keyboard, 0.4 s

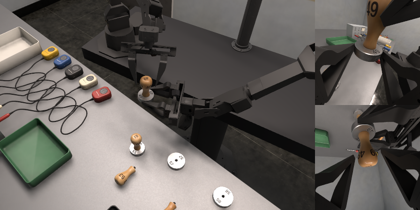R -35 519 524, -9 73 -67, 100 7 -5, 52. L -33 583 522, -98 1 20, 20 0 98, 49. Camera 756, 0 76 65, 100 1 0

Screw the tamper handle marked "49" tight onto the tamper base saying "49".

R> r5 s1 L> x10
